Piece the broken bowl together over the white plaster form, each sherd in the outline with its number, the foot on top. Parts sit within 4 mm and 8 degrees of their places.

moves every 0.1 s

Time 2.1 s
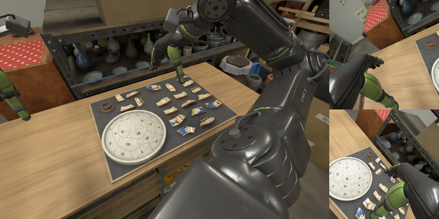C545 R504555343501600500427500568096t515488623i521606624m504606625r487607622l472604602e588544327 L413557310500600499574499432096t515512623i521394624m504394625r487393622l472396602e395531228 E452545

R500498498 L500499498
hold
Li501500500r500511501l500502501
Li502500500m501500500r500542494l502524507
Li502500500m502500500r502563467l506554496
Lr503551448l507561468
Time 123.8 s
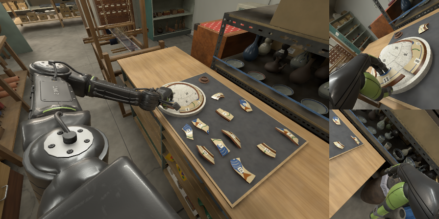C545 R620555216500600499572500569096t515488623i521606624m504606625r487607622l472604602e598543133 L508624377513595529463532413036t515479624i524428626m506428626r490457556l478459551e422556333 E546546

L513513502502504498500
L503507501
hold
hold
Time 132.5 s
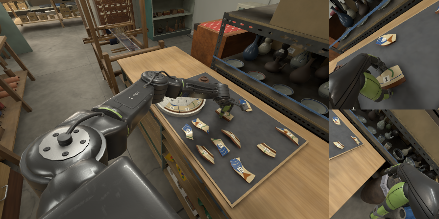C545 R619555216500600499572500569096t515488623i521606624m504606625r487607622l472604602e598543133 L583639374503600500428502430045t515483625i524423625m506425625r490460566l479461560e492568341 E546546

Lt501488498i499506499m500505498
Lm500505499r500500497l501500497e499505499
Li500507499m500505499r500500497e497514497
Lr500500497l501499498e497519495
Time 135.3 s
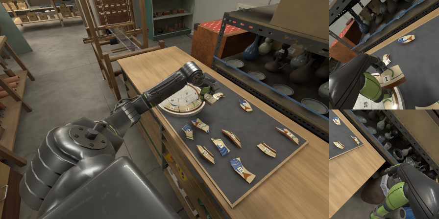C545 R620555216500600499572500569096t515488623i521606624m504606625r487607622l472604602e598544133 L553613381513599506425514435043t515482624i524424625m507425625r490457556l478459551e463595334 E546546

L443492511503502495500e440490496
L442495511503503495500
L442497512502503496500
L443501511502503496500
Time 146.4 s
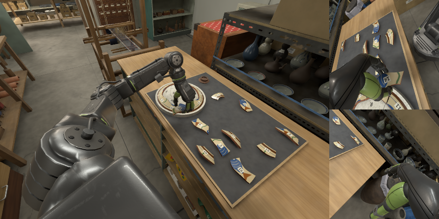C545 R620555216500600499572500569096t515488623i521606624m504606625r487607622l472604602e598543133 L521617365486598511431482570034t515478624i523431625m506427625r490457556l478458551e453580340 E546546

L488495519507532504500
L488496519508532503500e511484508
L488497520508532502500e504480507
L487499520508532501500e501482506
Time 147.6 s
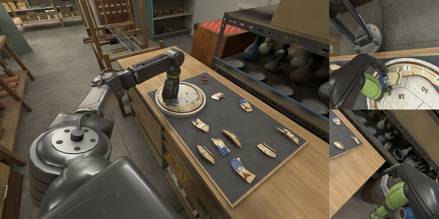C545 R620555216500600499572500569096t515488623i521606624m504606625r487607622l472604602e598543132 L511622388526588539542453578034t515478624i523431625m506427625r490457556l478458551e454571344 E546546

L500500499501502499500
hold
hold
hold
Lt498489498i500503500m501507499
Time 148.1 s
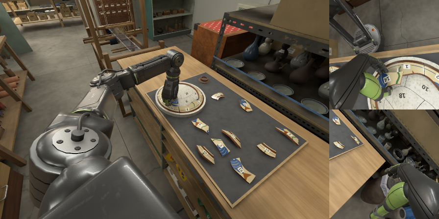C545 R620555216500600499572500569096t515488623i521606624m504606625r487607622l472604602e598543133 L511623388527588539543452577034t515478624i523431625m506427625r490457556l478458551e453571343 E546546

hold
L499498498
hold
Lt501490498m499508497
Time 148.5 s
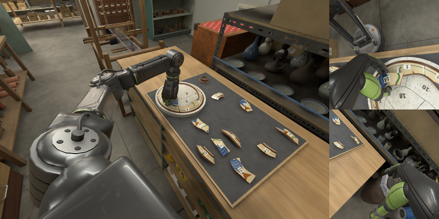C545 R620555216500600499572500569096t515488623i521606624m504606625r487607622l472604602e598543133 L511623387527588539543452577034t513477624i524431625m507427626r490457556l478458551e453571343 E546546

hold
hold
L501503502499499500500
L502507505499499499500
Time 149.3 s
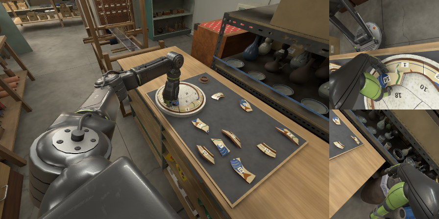C545 R620555216500600499572500569096t515488623i521606624m504606625r487607622l472604602e598543132 L513627390527588538541454579034t514478624i523431625m506427625r490457556l478458551e456572343 E546546

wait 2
L500499499
hold
L500499499
hold
L500499499500500499500
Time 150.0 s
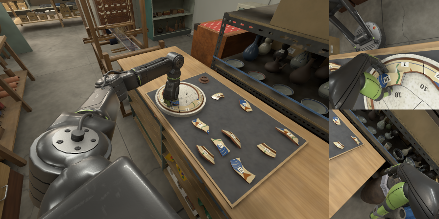C545 R620555216500600499572500569096t515488623i521606624m504606625r487607622l472604602e598543133 L513627390527588538541453579034t515478624i523431625m506427625r490457556l478458551e456573343 E546546

hold
Lt500492499m500505499
Lt500497500i500501500m500502500
Lt500501500i500499500m500499500
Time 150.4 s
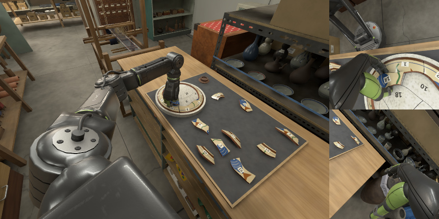C545 R620555216500600499572500569096t515488623i521606624m504606625r487607622l472604602e598543133 L513627390528588538540453579035t515479625i524431625m506427625r490457556l478458551e456573343 E546546

L499498499t500503500i500497500m500497500
Lt500505500i500494500m500495500
Lt500506500i500493500m500494500r500502504l500502503
Lt500504500m500497500r500501504l501503505
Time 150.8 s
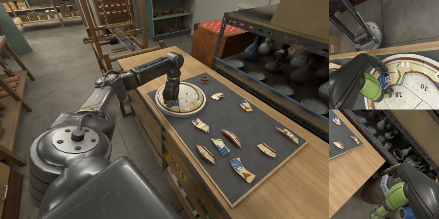C545 R620555216500600499572500569096t515488623i521606624m504606625r487607622l472604602e598543133 L513627390528588538540453579047t515484625i524424625m506421626r490458558l478459552e456573343 E546546

Li500497500r500502507l500501503
Lm500501500l501501505
L499499499r500500504
L498498499r500500502l501501504
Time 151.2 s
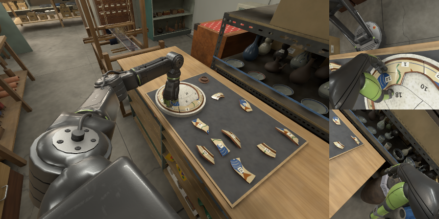C545 R620555216500600499572500569096t515488623i521606624m504606625r487607622l472604602e598543133 L513627390528588538540453579048t515485625i524422625m506421626r490459564l479461558e456573343 E546546

L498496498r500500502l500500502
L497493496
L496489494r500500501
L494486492
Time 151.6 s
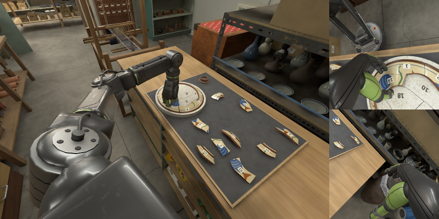C545 R620555216500600499572500569096t515488623i521606624m504606625r487607622l472604602e598543133 L512623388528588538540453579048t515485625i524422625m506422626r490459566l479461559e454572343 E546546

L494485491
L494486492
L496491495
hold
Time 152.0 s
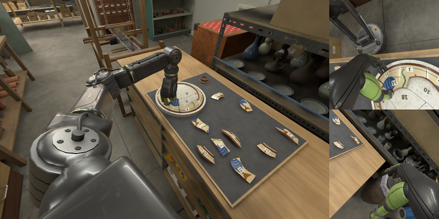C545 R620555216500600499572500569096t515488623i521606624m504606625r487607622l472604602e598543133 L510619386528588538540453579048t515485625i524422625m506422626r490459566l479461559e450570343 E546546

hold
hold
hold
L499488499
L499478499
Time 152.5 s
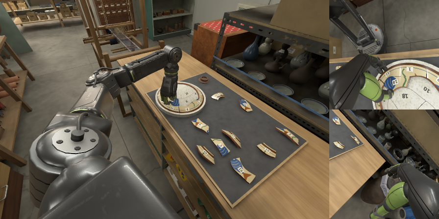C545 R620555216500600499572500569096t515488623i521606624m504606625r487607622l472604602e598543133 L510616385528588538540453579048t515485625i524422625m506422626r490459566l479461559e450570343 E546546

L499476499
L499480499e500489503
Re501501501 L499488500
hold
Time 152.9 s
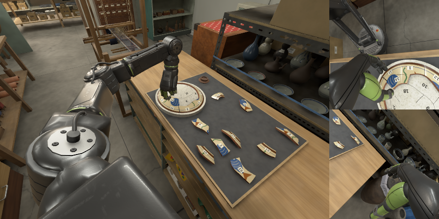C545 R620555216500600499572501569096t515488623i521606624m504606625r487607622l472604602e599544133 L510609386528588538540453579048t515485625i524422625m506422626r490459566l479461559e450566344 E546546

hold
hold
B500500499
B500504492
B500511479
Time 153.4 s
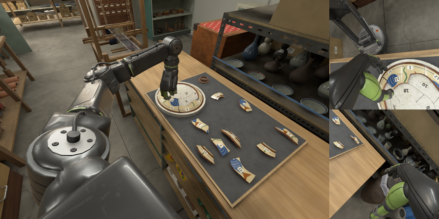C545 R620555216500600499572501569096t515488623i521606624m504606625r487607622l472604602e598544133 L510609386528588538540453579048t515485625i524422625m506422626r490459566l479461559e450566345 E546546

B500519464
B500527451
B501532441
B502536433
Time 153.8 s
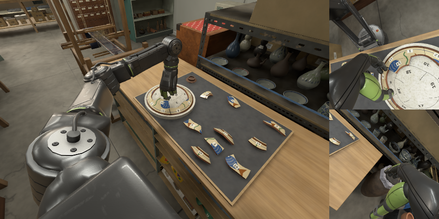C545 R619555216500600499572500569096t515488623i521606624m504606625r487607622l472604602e598544133 L509609386528588538540453579048t515485625i524422625m506422626r490459566l479461559e450566345 E546546

B502539428
B502540426
B502538428
B501535434
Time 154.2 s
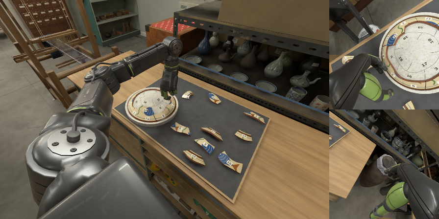C545 R620555216500600499572500569096t515488623i521606624m504606625r487607622l472604602e599543133 L510610386528588538540453579048t515485625i524422625m506422626r490459566l479461559e451566344 E546546

B501530443
B501525453
B500518466
B500510481
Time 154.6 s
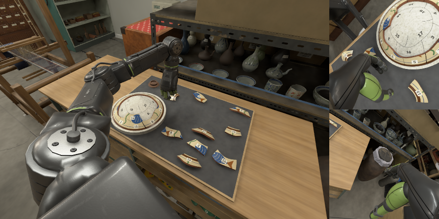C545 R620555216500600499572500569096t515488623i521606624m504606625r487607622l472604602e599543132 L510610385528588538540454579048t515485625i524422625m506422626r490459566l479461559e451566344 E546546

hold
hold
hold
hold
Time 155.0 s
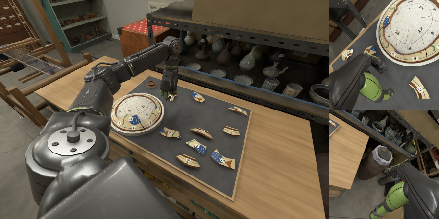C545 R620555216500600499572500569096t515488623i521606624m504606625r487607622l472604602e598543133 L510609386528588538540453579048t515485625i524422625m506422626r490459566l479461559e450566344 E546546

hold
hold
hold
hold
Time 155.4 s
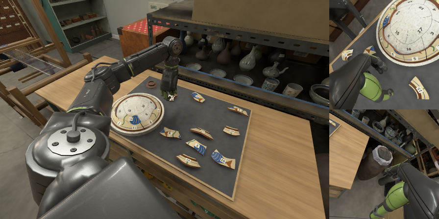C545 R620555216500600499572500569096t515488623i521606624m504606625r487607622l472604602e598543133 L510610386528588538540453579048t515485625i524422625m506422626r490459566l479461559e450566344 E546546

hold
L499500494498499501500t500504500i500496500m500496500
L499501487496499502500e498497500
L499502476493497504500e498493501
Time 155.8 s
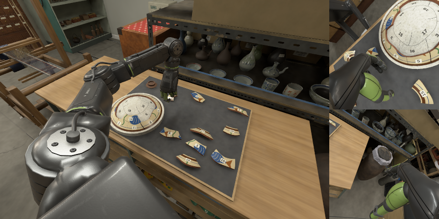C545 R620555216500600499572500569096t515488623i521606624m504606625r487607622l472604602e598543133 L510610382525590535540458581055t515488625i524419625m506418625r490459566l479461559e450565344 E546546

L498502466489496506500e498493501
L497503458487496506500e496496500
L497504452487495506500e493496499
L496506449486495506500e492499498
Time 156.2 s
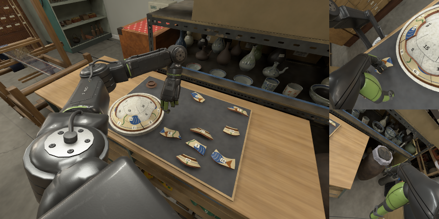C545 R620555216500600499572500569096t515488623i521606624m504606625r487607622l472604602e598543133 L508612363514597519537477590056t515489625i524418625m506418625r490459566l479461559e448563344 E546546

L496509451486495506500e495504498
L497514457486495506500
L498516466487495505500
L499514477489497503500
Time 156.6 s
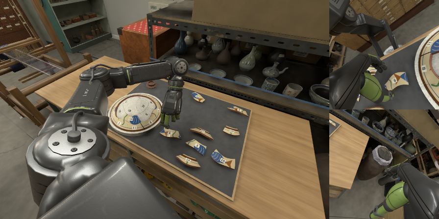C545 R620555216500600499572500569096t515488623i521606624m504606625r487607622l472604602e598543133 L507619345505600501532498595056t515489625i524418625m506418625r490459566l479461559e447566343 E546546

L499510487493498502500
L500505494
hold
hold
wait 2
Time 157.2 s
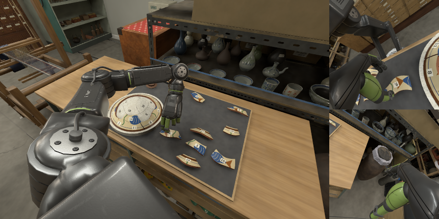C545 R620555216500600499572500569096t515488623i521606624m504606625r487607622l472604602e598543133 L507621343504600497530502595056t515489625i524418625m506418625r490459566l479461559e447568343 E546546

hold
L500500500
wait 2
L499499500
hold
L499500500
L499507499
L500515499
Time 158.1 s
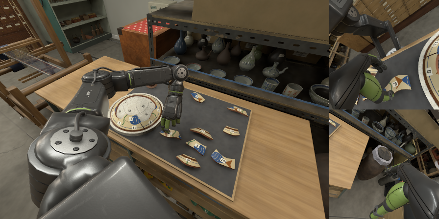C545 R620555216500600499572500569096t515488623i521606624m504606625r487607622l472604602e598543133 L507623343504600497530502595056t515489625i524418625m506418625r490459566l479461559e447568343 E546546

L500523499499501500500
L500528500
L500526500
L500522499
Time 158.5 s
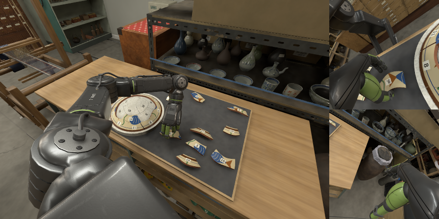C545 R620555216500600499572500569096t515488623i521606624m504606625r487607622l472604602e598543133 L507634343504600496531503595056t515489625i524418625m506418625r490459566l479461559e449572342 E546546

L500516499
L500510499t500493500i500506500m500506500
L500505499t500497500i500501500m500501500
L500502499t501493499i500503500m500503499r500500499l500500499
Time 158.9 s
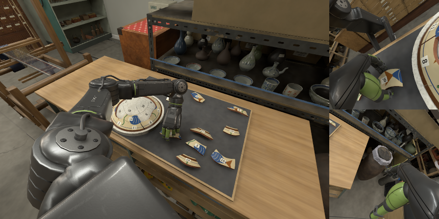C545 R620555216500600499572500569096t515488623i521606624m504606625r487607622l472604602e598543133 L507639343504600496531503595049t515485625i524421625m506420625r490459566l479461559e450574342 E546546

Lt500496500i500505500m500505500r500500501l501500500
Lt500496500i500505500m500505500
Lt500497500i500505500m500505500r500500501l500500501
Lt500501500i500501500m500502500
Lt500496500i500502500r500500499l500500499
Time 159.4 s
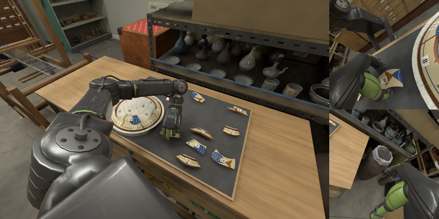C545 R620555216500600499572500569096t515488623i521606624m504606625r487607622l472604602e598543133 L507639343504600496531503595042t515483625i524425625m506426625r490459566l479461560e450575342 E546546

Lt501491498i500504499m500503499r500500497l500500497
L499499500t501487498i499505499m500504499l501500497
L499496500t501489498r500500497l501500497
L499491500t501489498i499507499m500506498r500500497
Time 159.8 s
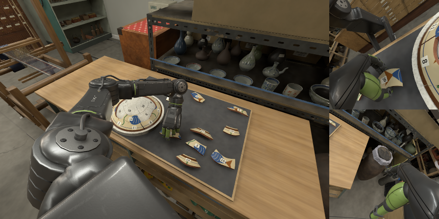C545 R620555216500600499572500569096t515488623i521606624m504606625r487607622l472604602e598543133 L507638343504600496531503595040t515480624i523425625m506426625r490460563l479461556e450574342 E546546

L499484499l500500498
L499480499r500500497l500500498
L498481500501496499500m500505499l500500498
L496484501503491498500r500500497l500499498
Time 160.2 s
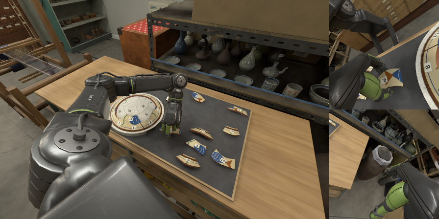C545 R620555216500600499572500569096t515488623i521606624m504606625r487607622l472604602e598543133 L507631343505600497527501596039t515480624i524425625m506427625r491460560l479461554e448572342 E546546

L491483504506484498500e476484497
Re501502501 L486481507509477499500
L482481509510474499500r499499498l500499498
L481484511510473499500
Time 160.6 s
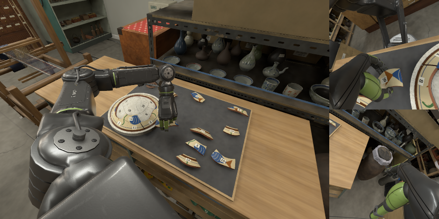C545 R620555216500600499572500569096t515488623i521606624m504606625r487607622l472604602e598544133 L501623347505599512494488599039t515480624i524425625m506427625r490459557l479459552e435564340 E546546

L481487512510473500500
L481489513510474502500t500489498r500498499l500499499
L480491513509474503500
L480493514509474504500
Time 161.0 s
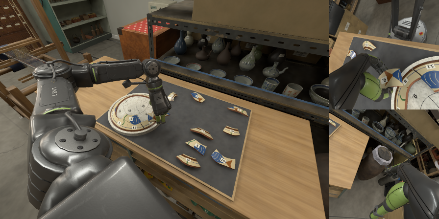C545 R620555216500600499572500569096t515488623i521606624m504606625r487607622l472604602e599544133 L493619354494596526457474586039t515480624i524425625m506427625r490457556l478458551e423557334 E546546

L480496514509474504500
L481500515509474505500
L484505513508473506500
L488508510507474507500
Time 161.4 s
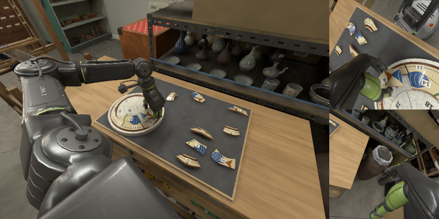C545 R620555216500600499572500569096t515488623i521606624m504606625r487607622l472604602e599544133 L485620360474591532431459560039t515480624i524425625m506427625r490457556l478458551e417552330 E546546

L493507507505481506500
L497506504503488503500
L499503501502494501500
hold
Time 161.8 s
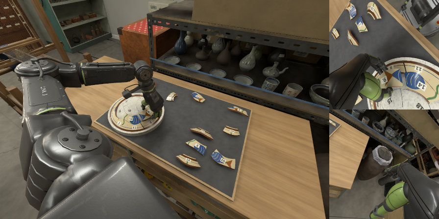C545 R620555216500600499572500569096t515488623i521606624m504606625r487607622l472604602e599544133 L483622361465588531424454546039t515480624i524425625m506427625r490457556l478458551e417553330 E546546

hold
hold
L498503502499500501500
L496506504
L496508504499501501500
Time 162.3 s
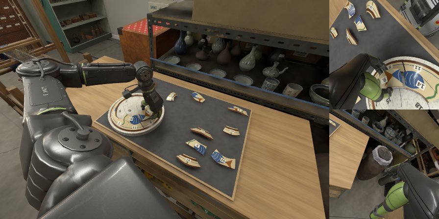C545 R620555216500600499572500569096t515488623i521606624m504606625r487607622l472604602e599544133 L482624362464588530425454547039t515480624i524425625m506427625r490457556l478458551e417553330 E546546

L496506504
L498504502
L499501501
L500500500500500500500
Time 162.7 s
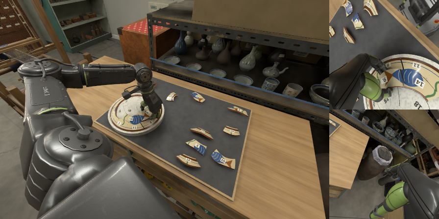C545 R620555216500600499572500569096t515488623i521606624m504606625r487607622l472604602e599544133 L481626363464588530425453547039t515480624i524425625m506427625r490457556l478458551e418554330 E546546

hold
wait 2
Lt501494499i500503499m500503499
Lt500499500i500501500m500501500
Lt500502500i500498500m500498500
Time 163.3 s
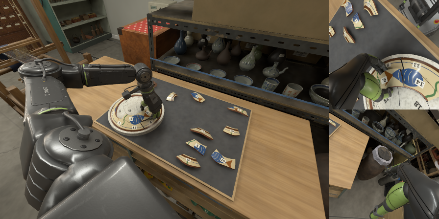C545 R620555216500600499572500569096t515488623i521606624m504606625r487607622l472604602e599544133 L481626364464588530425454547040t515481624i524425625m506426625r490457556l478458551e418554330 E546546

Lt500504500i500496500m500496500
Lt500506500i500493500m500493500r500501502l500501501
Li500495500r500503503l501502505
Li500498500r500502506l500501504
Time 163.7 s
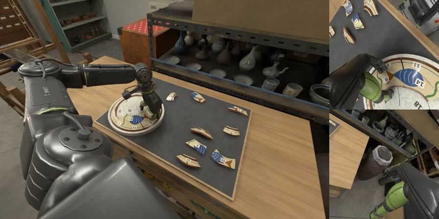C545 R620555216500600499572500569096t515488623i521606624m504606625r487607622l472604602e599544133 L481626364464588530425454547052t515486624i524419625m506420625r490459558l478459552e418554330 E546546

Lr500501504l501502504
Ll500501504
L500498499r500500502l501501504
L501496498r500500502
